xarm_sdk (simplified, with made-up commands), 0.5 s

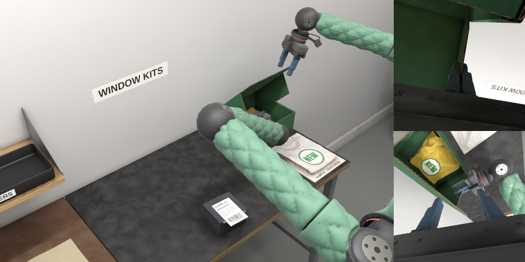R 798 -258 383, 12 30 -95, -94 35 -1, 66. L 891 -115 184, 100 1 0, -1 100 0, 2. Base. Camera -202 983 1223, 63 -50 -59, -63 -78 -2
right.set_servo_cartesian([797.9, -258.4, 383.1, -179.4, 18.8, -110.2])
right.set_gripper_position(509)
left.set_servo_cartesian([890.8, -115.5, 184.3, -108.5, 89.8, -107.8])
left.set_gripper_position(18)
base.move(0.0, 0.0, 0.0)

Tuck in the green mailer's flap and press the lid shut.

right.set_servo_cartesian([848.5, -226.5, 388.0, -179.6, 5.9, -95.2])
left.set_servo_cartesian([891.1, -115.4, 183.7, -139.9, 89.4, -139.2])
left.set_gripper_position(0)
